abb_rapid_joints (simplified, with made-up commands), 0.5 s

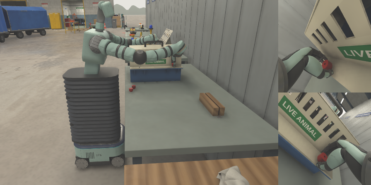R joints 75 44 -38 59 139 -96 -37, 626 -154 145, 1 24 -97, 4 97 24, 30, tips 12 18 104, 18 61 106, 3 61 105. L joints 60 57 -35 99 78 -67 36, 627 184 145, 20 -11 -97, -84 49 -23, 31, tips 13 -18 104, 18 -62 106, 3 -61 106. Torso joints 182. Base. Camera 284 -1614 507, 5 93 -37, 100 -6 -2
T_ROB_R: MoveAbsJ [74.7,44.4,-37.8,58.6,139.4,-95.6,-37.3], v10, fine, tool0;
T_ROB_R: g_MoveTo 30.4;
T_ROB_R: Set_thumb [12.5,18.1,104.4];
T_ROB_R: Set_index [18.0,60.7,105.6];
T_ROB_R: Set_middle [3.2,61.4,105.1];
T_ROB_L: MoveAbsJ [59.8,56.9,-34.7,99.3,77.6,-66.9,35.7], v10, fine, tool0;
T_ROB_L: g_MoveTo 31.3;
T_ROB_L: Set_thumb [13.3,-17.6,104.2];
T_ROB_L: Set_index [17.8,-62.0,105.6];
T_ROB_L: Set_middle [3.2,-60.9,105.6];
Set_torso [182.0];
Set_base [0.0,0.0,0.0];

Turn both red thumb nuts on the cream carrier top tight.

T_ROB_R: MoveAbsJ [81.9,38.1,-39.2,41.9,149.5,-114.1,-44.7], v150, fine, tool0;
T_ROB_R: g_MoveTo 30.7;
T_ROB_R: Set_thumb [12.6,17.8,104.4];
T_ROB_R: Set_index [18.0,61.0,105.6];
T_ROB_R: Set_middle [3.2,61.4,104.9];
T_ROB_L: MoveAbsJ [60.2,55.2,-35.6,103.9,65.7,-76.3,58.9], v40, fine, tool0;
T_ROB_L: g_MoveTo 31.4;
T_ROB_L: Set_thumb [13.0,-17.8,104.2];
T_ROB_L: Set_middle [3.2,-61.5,105.5];
Set_torso [180.8];
Set_base [0.0,0.1,0.0];
